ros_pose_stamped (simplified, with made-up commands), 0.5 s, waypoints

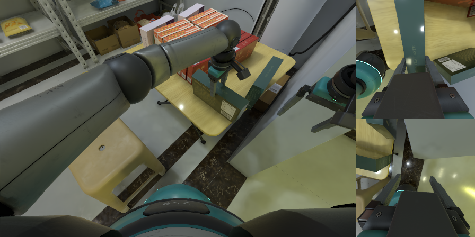R 285 -343 734, 13 -11 -99, -63 -78 0, 80. L 477 -167 660, 15 -16 -98, 65 -73 22, 48. Head -1 57. Camera 80 -2 1072, 54 -1 -84, -2 -100 0
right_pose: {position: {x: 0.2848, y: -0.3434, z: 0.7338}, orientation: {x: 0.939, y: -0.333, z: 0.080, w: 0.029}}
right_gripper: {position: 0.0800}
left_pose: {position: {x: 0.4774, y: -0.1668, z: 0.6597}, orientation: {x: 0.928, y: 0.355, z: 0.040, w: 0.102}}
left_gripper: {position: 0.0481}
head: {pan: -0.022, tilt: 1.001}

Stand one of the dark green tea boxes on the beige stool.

right_pose: {position: {x: 0.2846, y: -0.3433, z: 0.7340}, orientation: {x: 0.939, y: -0.333, z: 0.080, w: 0.029}}
left_pose: {position: {x: 0.4732, y: -0.1618, z: 0.6937}, orientation: {x: 0.928, y: 0.355, z: 0.041, w: 0.104}}
left_gripper: {position: 0.0386}
head: {pan: -0.022, tilt: 1.004}
